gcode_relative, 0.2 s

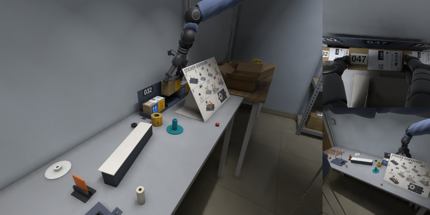R 719 -623 164, 35 -12 -93, -31 -95 1, 142, tips 0 -83 178, 15 81 179, -15 81 178. Base. Camera 487 318 458, 28 -85 -45, -95 -30 -3

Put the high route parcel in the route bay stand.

G91 G1 X0.1 Y-1.7 Z-3.3 A0.0 B0.0 C0.0 S127.0
